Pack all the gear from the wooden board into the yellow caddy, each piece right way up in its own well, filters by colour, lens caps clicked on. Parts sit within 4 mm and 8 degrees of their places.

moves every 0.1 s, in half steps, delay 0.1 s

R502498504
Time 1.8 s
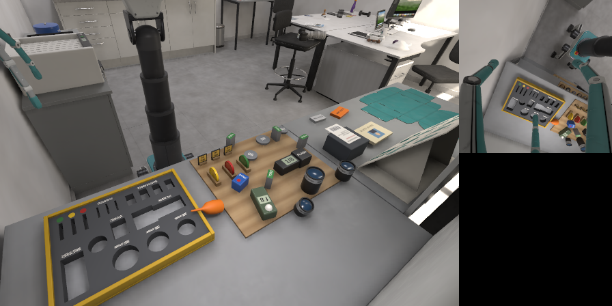C540 R372567380500600500586500551175t500404700i583548700m417548700e314440426

B501503500
B503511500
B506522500
B509533500
B512542500
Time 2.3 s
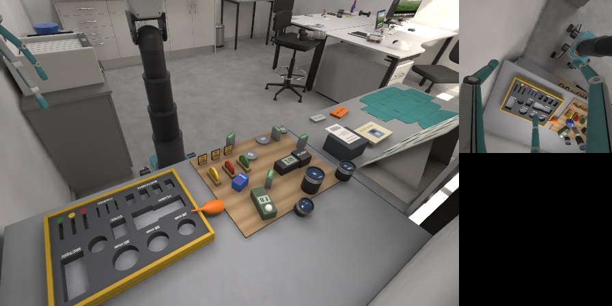C540 R377567381501600500586499551175t500404700i583548700m417548700e319440427

B514550500
B516556500
B517560501
B518562501
B518562500
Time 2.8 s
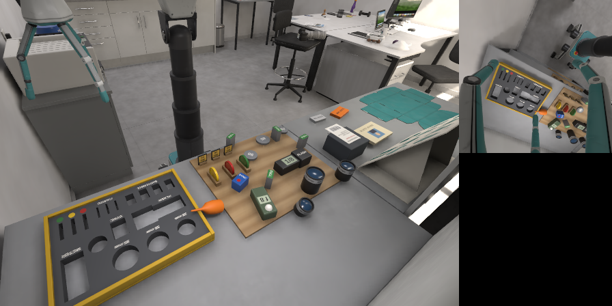C540 R409566390500600500586500552175t500404700i583548700m417548700e348439435

B517561500
B516558500
B515553500
B514546501
B511538501
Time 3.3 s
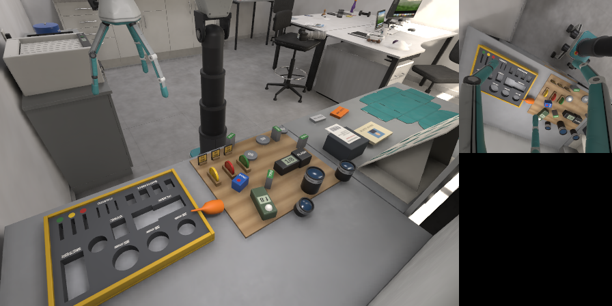C540 R441566398500600500586500552175t500404700i583548700m417548700e379440444

B508528500
B505517500
B502507500
hold
hold
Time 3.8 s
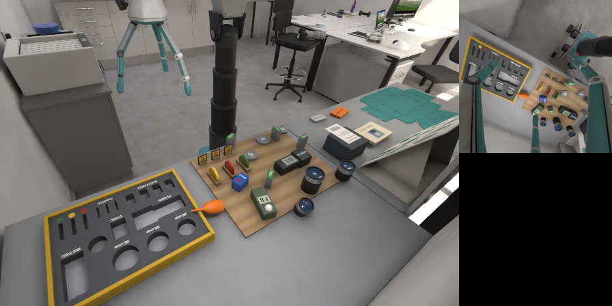C540 R452566401500600500586500551175t500404700i583548700m417548700e392440447

hold
hold
hold
hold
hold
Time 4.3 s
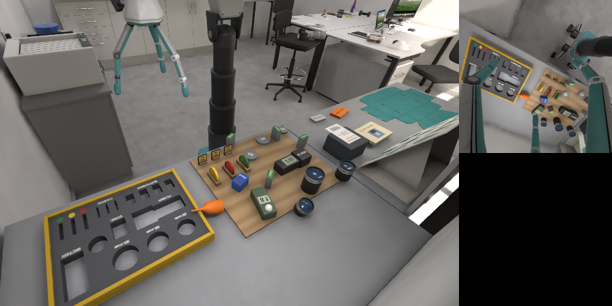C540 R451567401500600500586500552175t500404700i583548700m417548700e393440447

hold
R500498502
hold
hold
hold
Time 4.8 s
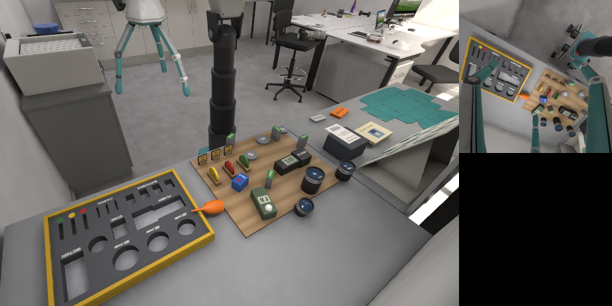C540 R451567401500600500586500552175t500404700i583548700m417548700e393440447

hold
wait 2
R498498502500504498500
R496498502500506496500e482514508
R494498500500508496500e474522510
R492500500500510494500
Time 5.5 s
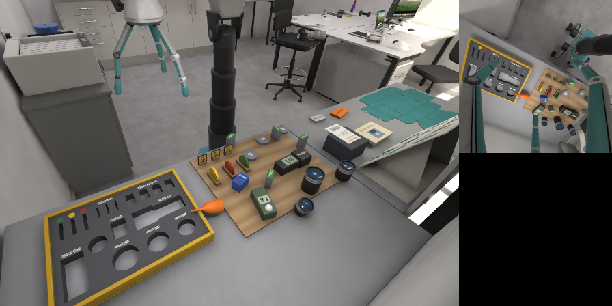C540 R451567400501600500587499550175t500404700i583548700m417548700e392440448

R492502500502514492500e464532514
R494504500502516490500e460540516
R496506502502518488500e456548518
R498508504504520488500e454554519
R502512504506520486500e454560517
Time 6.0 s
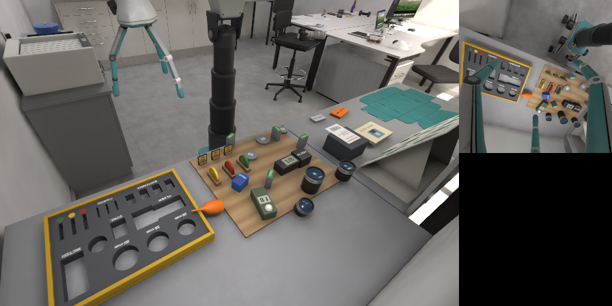C540 R450568400508600501591492540175t500404700i583548700m417548700e385446451

R508514504506520484500e454568515
R514518504508520482500e456574512
R524522506508520482500e460582508
R534524508510518480500e466588504
R546524509512516480500e474590498
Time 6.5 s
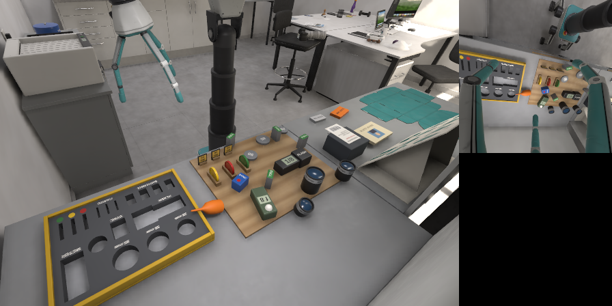C540 R452571400520598504594479526175t500404700i583548700m417548700e376460454

R558524509514514480500e482596490
R570524511514510480500e492596482
R582524513514508480500e502596474
R592522515516504480500e510592466
R602516517516500482500
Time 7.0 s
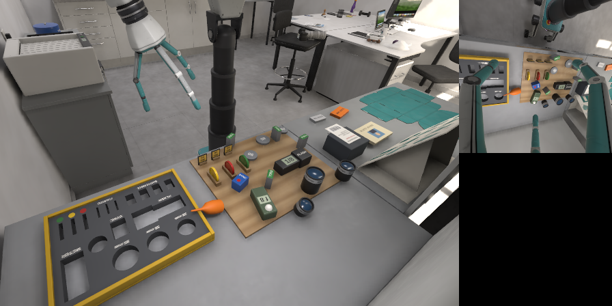C540 R466577402535593511592464516175t500404700i583548700m417548700e373480451

R608512517514496484500
R612508519512494488500e541574446
R616504521510490490500e553560439
R620496523510486492500e565546431
R622492523508484496500e575534425
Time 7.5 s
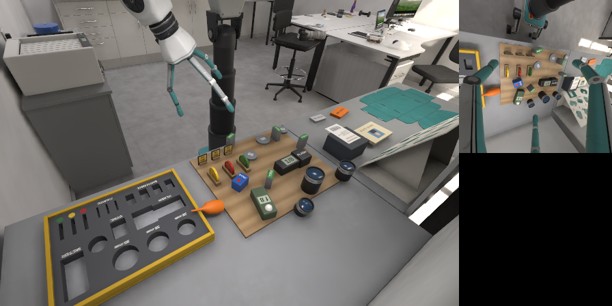C540 R488579406544588521587453514175t500404700i583548700m417548700e380497441

R614488521504482500500e579520427
R608482521500482504500e581504429
R600478521498480506500e587494431
R592476519494480510500e587482435
R582474515492480512500e585472441
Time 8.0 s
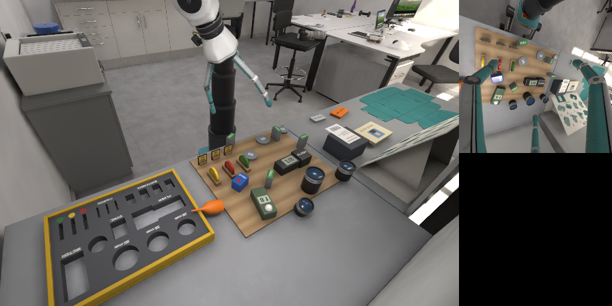C540 R511576410539587529585454525175t500404700i583548700m417548700e397502426

R572472509490482514500e587456445
R564470505486482516500e583448453
R554468499484484518500e582440459
R546468495482486518500e578436465
R536468492482488518500e572432473
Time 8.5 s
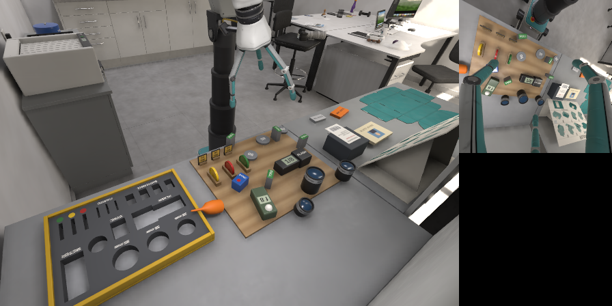C540 R524572410526593526586466539175t500404700i583548700m417548700e415493414

R530466488480490518500e568432479
R522466484480492518500e560428485
R516466482480494518500e556430491
R512466480480494518500e550436495
R508466478480496516500e542440500
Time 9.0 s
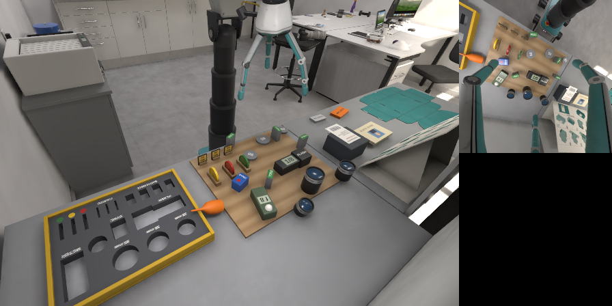C540 R528565406511599513586484548175t500404700i583548700m417548700e431476409

R506468478482498514500e534442504
R502472480484498512500e532452504
R502474484486498510500e524456506
R500478486488500508500e518464506
R500482490490500506500
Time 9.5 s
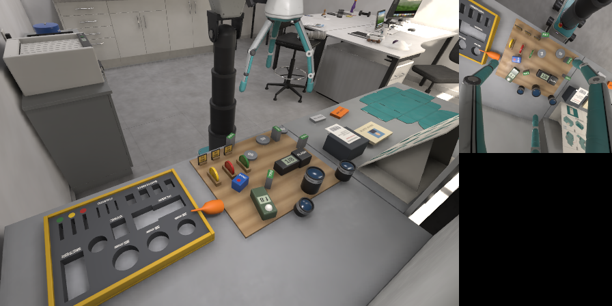C540 R528560401503600503586496551175t500404700i583548700m417548700e437468410

R500488494
R500492498
R500494500498500502500
hold
hold
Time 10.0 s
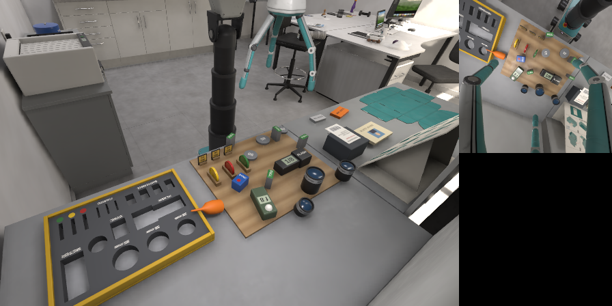C540 R528559399500600500586500551175t500404700i583548700m417548700e439464410

R502498504
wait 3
R502496506
R502496508
hold
hold
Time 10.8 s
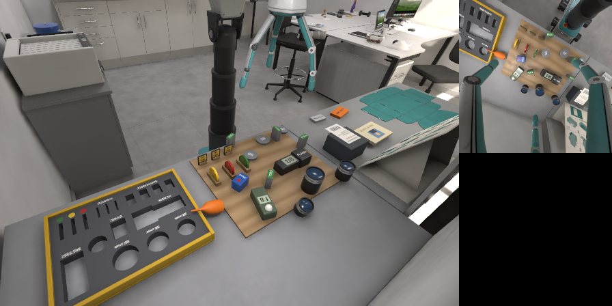C540 R528559399500600500586500551175t500404700i583548700m417548700e440464410

hold
hold
R500502504e496522496
R500512504e490546494
R500524504e488570490
R500538502e488586490
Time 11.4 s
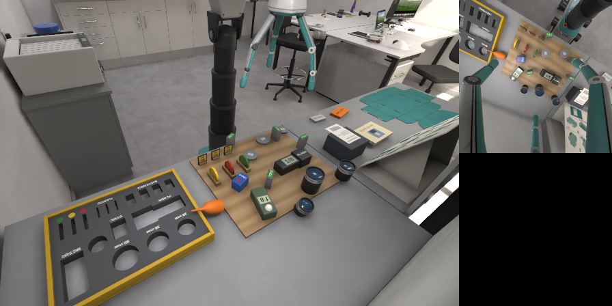C540 R528559399500600500586500551175t500404700i583548700m417548700e439466410

R500548502e488596490
R500558502e490600492
R502560504e492600494
R502560504e494596496
R500558504e492592496
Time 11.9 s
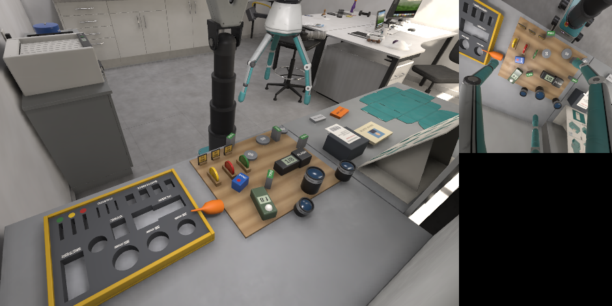C540 R528569399500600500586500551175t500404700i583548700m417548700e438484408

R500552504e494582498
R500554502500500500500e494584498
R500556502e494584498
R500560504e496586498
R502558504e496584498
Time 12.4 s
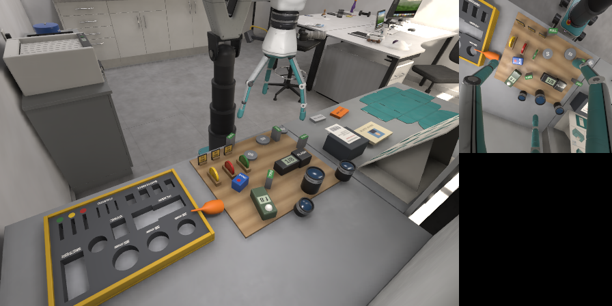C540 R528581399500600500586500551175t500404700i583548700m417548700e437502407

R502560504e496588496
R502560504e496588496
R500560502e496588496
R500558502e496584496
R500554502e496580496
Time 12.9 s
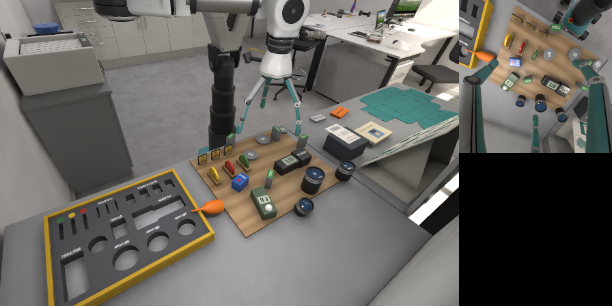C540 R528595399500600500586500551175t500404700i583548700m417548700e437523406

R500552504e498578496
R502546504e498572496
R502542502e498566496
R500540502e498562496
R500542502e498564496
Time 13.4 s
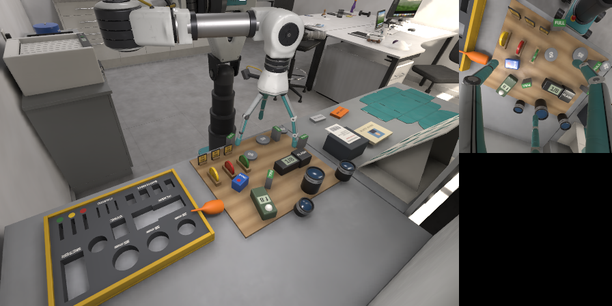C540 R528605399500600500586500551175t500404700i583548700m417548700e437534405

R500540504e498566494
R500542504e498574494
R502538504e500576492
R502530502e500570494
R500518502e500554496
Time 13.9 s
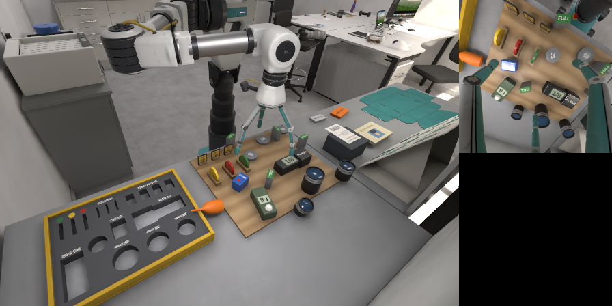C540 R528614400500600500586500551175t500404700i583548700m417548700e437548404

Re496536500
R500500504
hold
hold
hold
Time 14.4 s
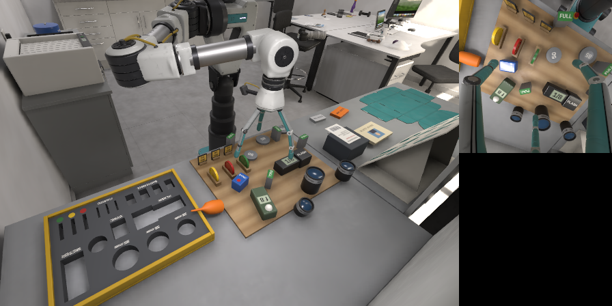C540 R528616399500600500586500551175t500404700i583548700m417548700e437555404

R516500502t500505500i495497500m505497500
R534500504t500511500i491495500m509495500
R558500503t500512500i490494500m510494500
R578502503t500511500i491495500m509495500
R596502503t500511500i490495500m510495500
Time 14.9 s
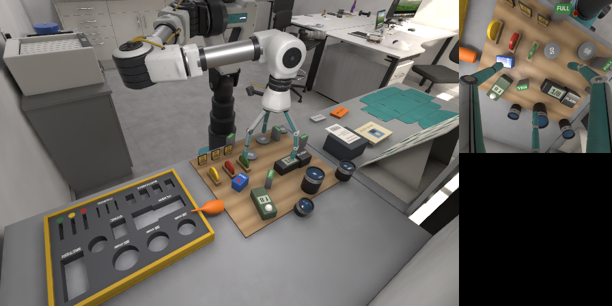C540 R534616399500600500586500551154t500417700i572542700m428542700e442555403

R608504503t500511500i491495500m509495500
R618502501t500511500i491494500m509494500
R622504501t500511500i491494500m509494500
R624504503t500511500i490494500m510494500e616496511
R624504503t500511500i490495500m510495500
